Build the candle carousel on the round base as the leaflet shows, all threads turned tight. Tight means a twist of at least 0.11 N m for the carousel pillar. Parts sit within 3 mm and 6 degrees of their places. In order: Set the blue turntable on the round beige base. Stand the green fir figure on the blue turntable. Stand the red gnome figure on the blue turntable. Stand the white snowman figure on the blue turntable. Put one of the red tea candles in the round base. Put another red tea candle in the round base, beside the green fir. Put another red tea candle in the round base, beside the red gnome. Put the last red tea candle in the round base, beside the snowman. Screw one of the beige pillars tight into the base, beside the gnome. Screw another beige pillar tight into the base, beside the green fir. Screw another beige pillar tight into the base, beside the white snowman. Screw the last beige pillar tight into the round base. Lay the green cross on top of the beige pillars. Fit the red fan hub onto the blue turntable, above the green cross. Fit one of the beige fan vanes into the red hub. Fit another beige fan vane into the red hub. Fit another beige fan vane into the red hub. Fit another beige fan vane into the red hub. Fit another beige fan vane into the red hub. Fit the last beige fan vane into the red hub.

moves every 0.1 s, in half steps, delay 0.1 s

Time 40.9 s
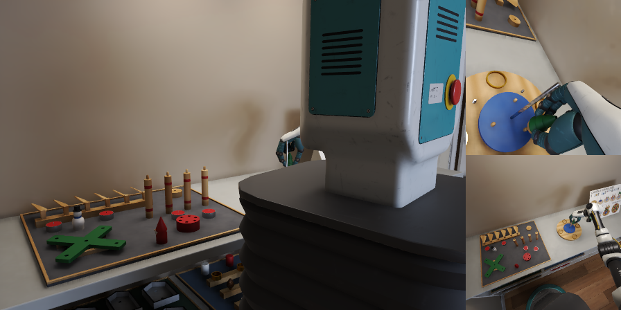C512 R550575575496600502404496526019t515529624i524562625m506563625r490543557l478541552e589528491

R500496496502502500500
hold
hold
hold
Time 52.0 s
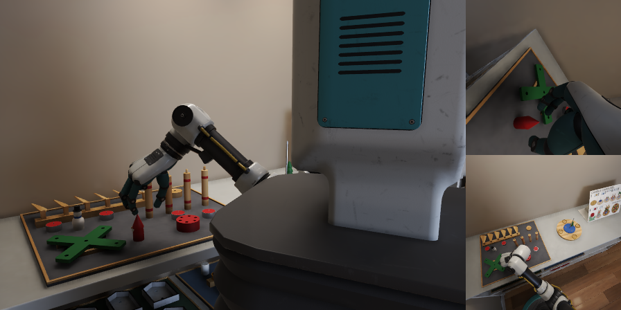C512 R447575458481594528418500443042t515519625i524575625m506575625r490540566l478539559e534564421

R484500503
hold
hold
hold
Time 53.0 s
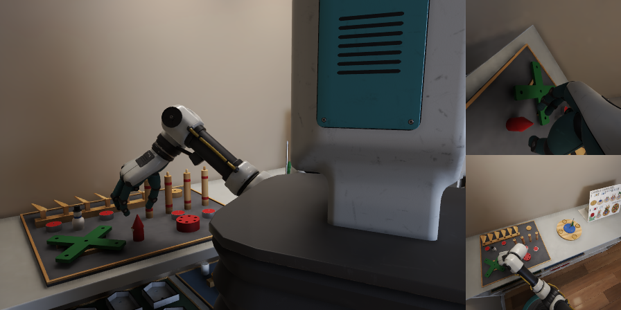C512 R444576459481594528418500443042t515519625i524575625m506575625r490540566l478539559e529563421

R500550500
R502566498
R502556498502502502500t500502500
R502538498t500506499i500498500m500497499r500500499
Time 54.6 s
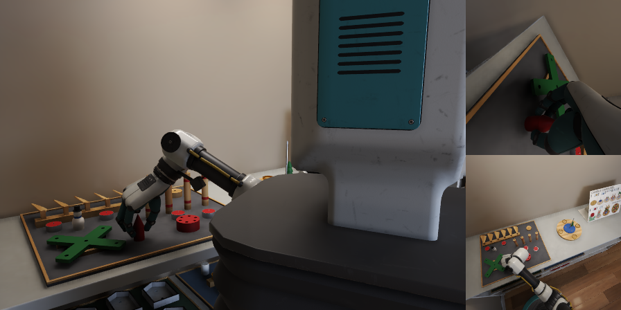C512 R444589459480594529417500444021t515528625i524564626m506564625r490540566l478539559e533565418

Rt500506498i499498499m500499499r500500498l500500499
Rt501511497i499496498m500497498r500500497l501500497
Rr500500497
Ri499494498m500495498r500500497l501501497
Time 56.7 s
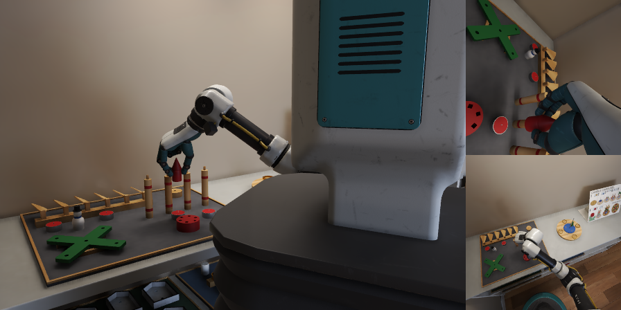C512 R463561496497594534400500493019t515529624i524563626m506563625r490542556l478542551e549554450

R531458557502526500500
R522470537500518498500
R511484517
hold
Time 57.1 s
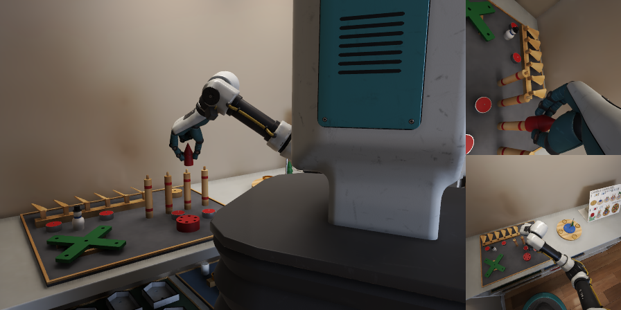C512 R469554506503594534400500510019t515529624i524563626m506563625r490542556l478542551e554547459

hold
hold
B499498495
B496493481
B492486463
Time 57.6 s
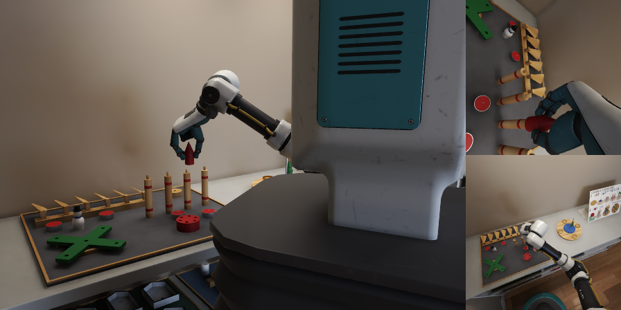C512 R470554507504594534401500510019t515529624i524563626m506563625r490542556l478542551e554546460

R508496500500500502500 B489481452
R508496500 B489480450
B491484458
B495491475
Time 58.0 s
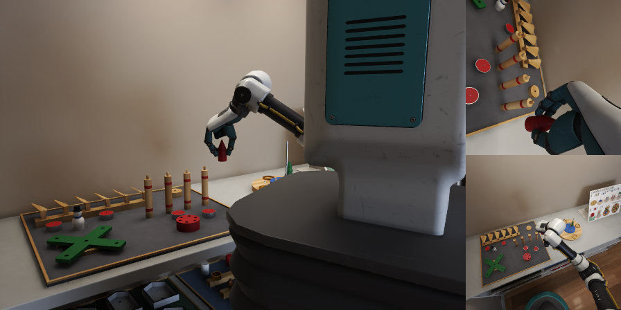C512 R496554519508594533403500523019t515529624i524563626m506563625r490542556l478542551e575545462

hold
hold
hold
hold
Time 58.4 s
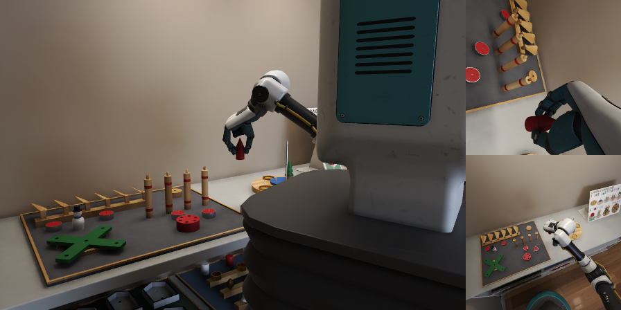C512 R504553522509594533404500527019t515529624i524563626m506563625r490542556l478542551e579547461

hold
hold
hold
hold
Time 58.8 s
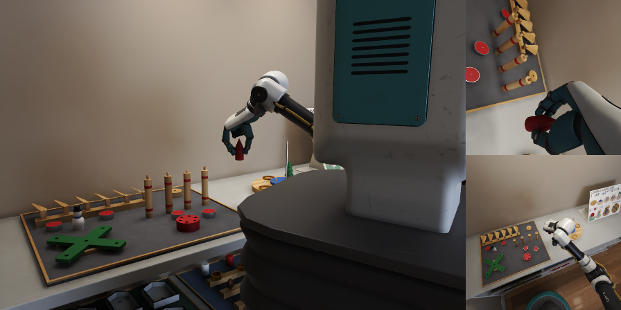C512 R505554522509594533404500527019t515529624i524563626m506563625r490542556l478542551e580546461

hold
hold
R502498502500502500500
R517506521500510500500
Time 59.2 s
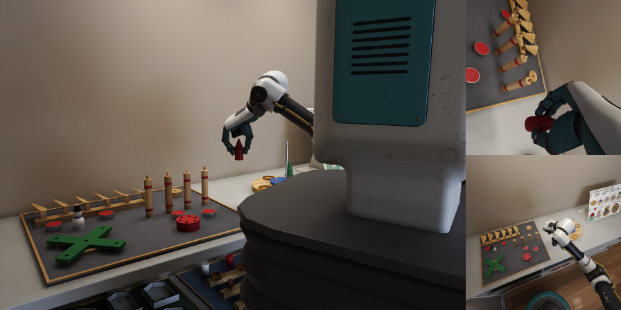C512 R504554522509594533404500527019t515529624i524563626m506563625r490542556l478542551e580546461

R534516544498520502500
R551526564498530502500
R560532575498536502500
R562534581498540502500
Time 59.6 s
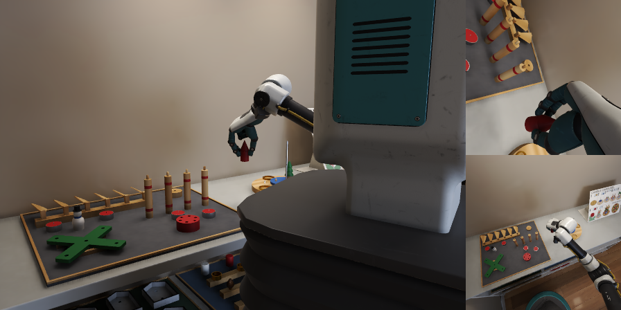C512 R510557530512594531408500538019t515529624i524563626m506563625r490542556l478542551e585543463

R562532581498540502500
R562532579498540502500
R562532581498540502500
R562532581500538502500t502510497i499494498m500496499r500501500
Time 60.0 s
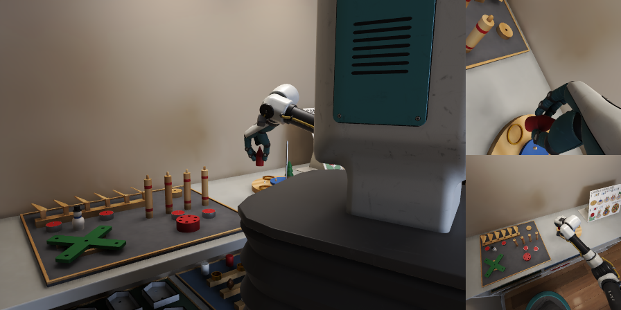C512 R523565546518595524421500562019t515529624i524563626m506563625r490542556l478542551e587540465

R560534577500536502500
R549534564500532500500
R536530546500524500500
R517518523
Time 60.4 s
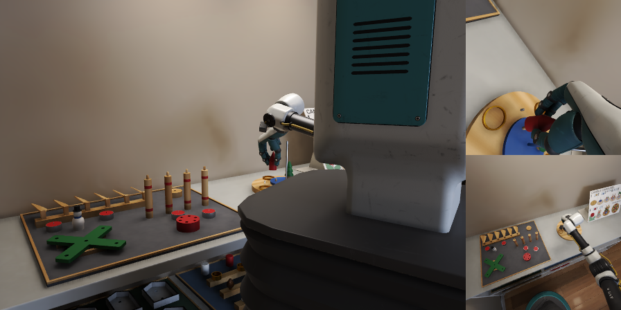C512 R535572562522596518439500579019t516529624i524563625m506563625r490543556l478542551e582539468

R506506508502504500500
hold
hold
hold
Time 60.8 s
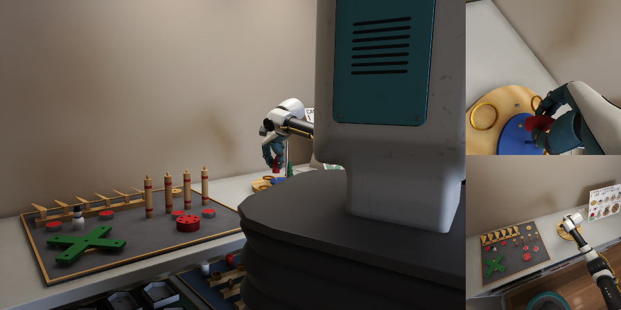C512 R537575565523596517444499583019t516529624i524563625m506563625r490543556l478542551e579539468

hold
R500514496502500498500
R500528494504500496500
R500526494
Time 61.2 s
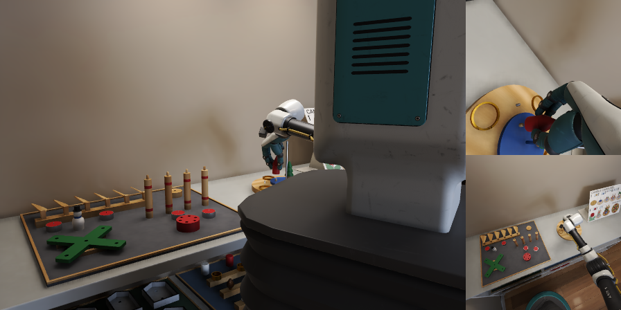C512 R537577565524596517444499583019t516529624i524563625m506563625r490543556l478542551e579539468

R500510496
R502502498502500500500
R500502498
R500502498
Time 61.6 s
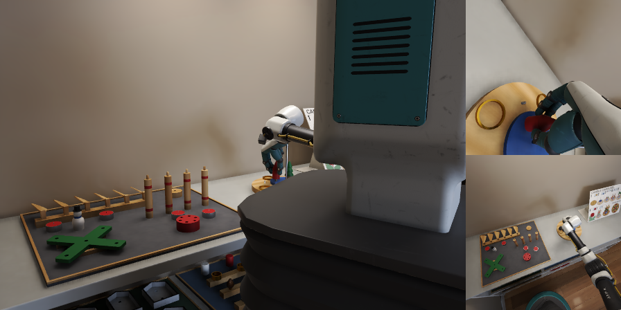C512 R538580565525595519443499582019t516529624i524563625m506563625r490543556l478542551e578541467

R500500498
hold
R500498496
hold
hold
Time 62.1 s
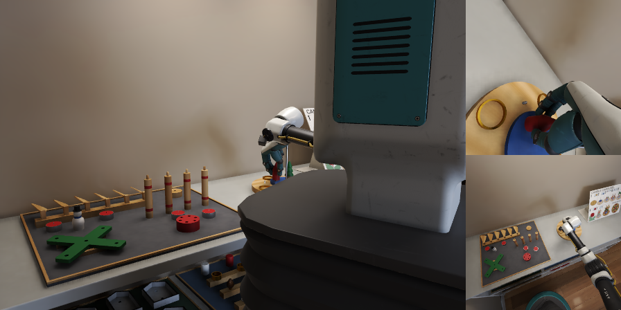C512 R538581565525595519443499582019t516529624i524563625m506563625r490543556l478542551e578541466

R500502498
R500506498t501507499i499495499m500497499
R500506496t500502500i500498500m500499500
Rt500499500i500501500m500501500
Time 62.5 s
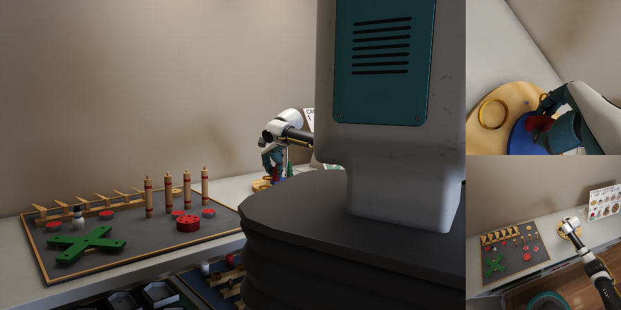C512 R537583565525595519443499582019t516529624i524563626m506563625r490543556l478542551e577541466

Rt500497500i500503500m500503500
Rt500495500i500505500m500505500
R502496498t500491500i500510500m500511500r500499502l500498504
Rt500494500i500507500m500508500r500498506l500499503
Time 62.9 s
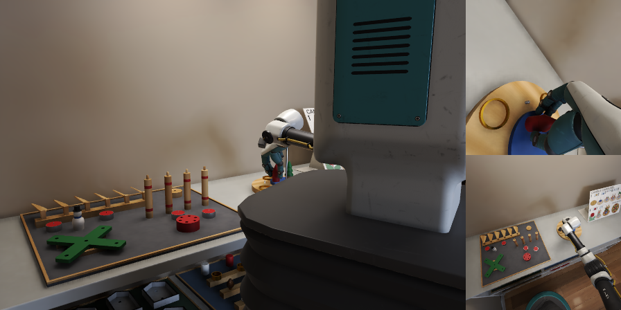C512 R537583565525595519443499582025t515526624i524566626m506566625r490543556l478542551e578542466

Rt500497500r500499504l501498505
Rl501499503
Rr500500502
Rl500500502
Rr500500502
Rr500500502l500500502
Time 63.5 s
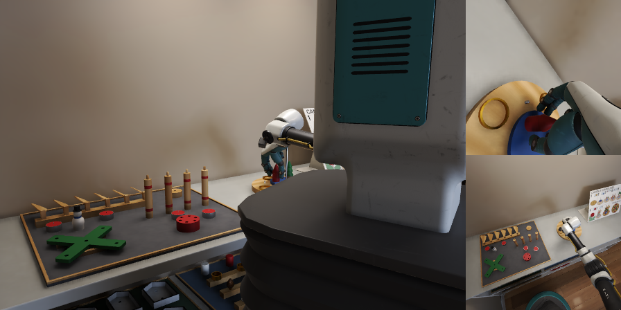C512 R538583565525595519443499582038t515520624i524573626m506574625r490541563l478539557e578542466

Rr500500502
Rr500500502l501500502
hold
Rr500499501
Rr500499501
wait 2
R500472496
R500448496
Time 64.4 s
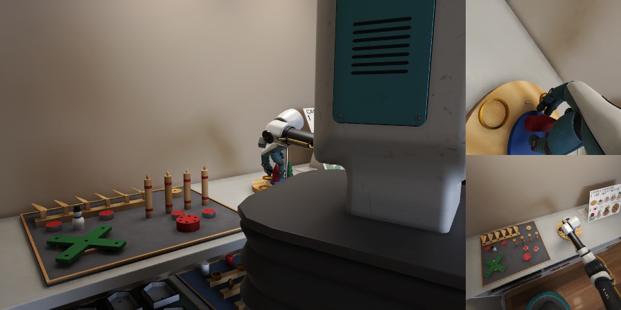C512 R538583565525595519443499582038t515520624i524573626m506574625r490540566l479539560e578542466

R502430498
R498432494500502502500t500497500i500503500m500503500
R477440479498510506500
R454454462495520510500m500502500
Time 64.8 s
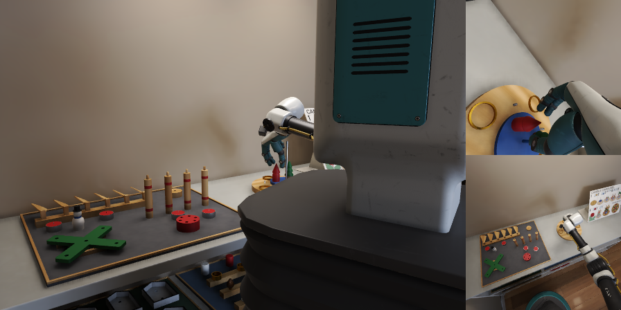C512 R537572565525595519444498583039t515520624i524574626m506575625r490540566l479539560e580539468

R437468447493526514500
R431480443493528516500
R439488447495526514500
R454494460495520512500
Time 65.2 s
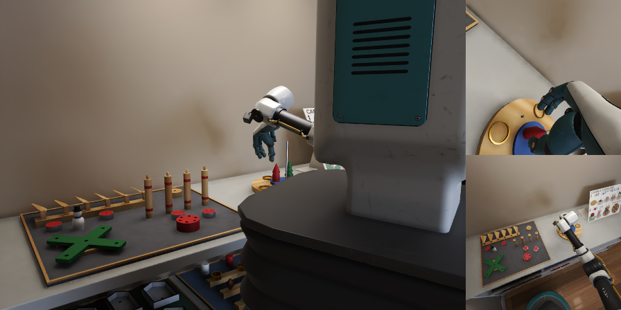C512 R526565556518598512458497591044t515517624i524576626m506577625r490540566l479539560e574542466

R475494475496512506500
hold
R500496496
hold
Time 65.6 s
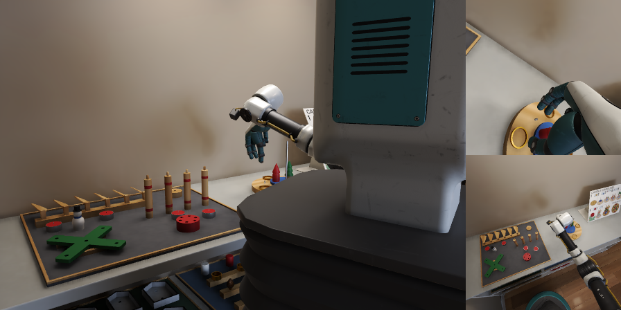C512 R520565551514599508467497594044t515517624i524576626m506577625r490540566l479539560e568544464

hold
hold
B500500501
B502502508
B504506520
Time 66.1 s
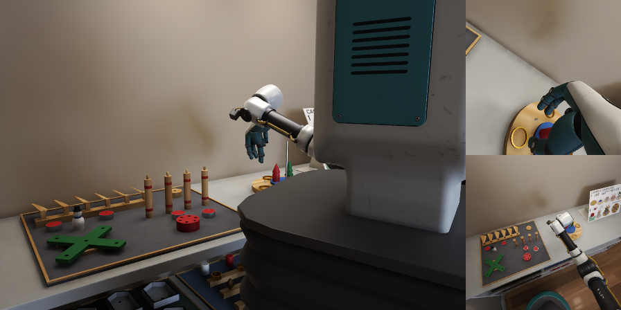C512 R520565551514599507467498594044t515517624i524576626m506577625r490540566l479539560e568544464

B507510535
B510514548
B513517559
B514519567
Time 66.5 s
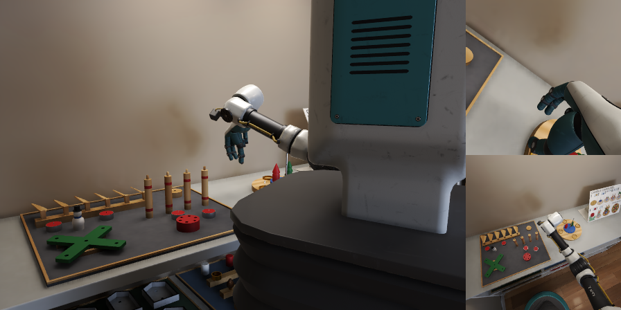C512 R503565547513599509460497592044t515517624i524576626m506577625r490540566l479539560e554544464

B514521573
B514522575
B514521573
B514519567
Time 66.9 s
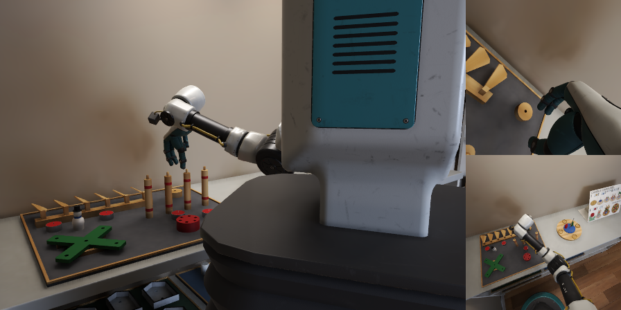C512 R452565527511599511440498580044t515517624i524576626m506577625r490540566l479539560e524544459

R504496500500500502500 B512517561
B510514550
B508510537
B505506522
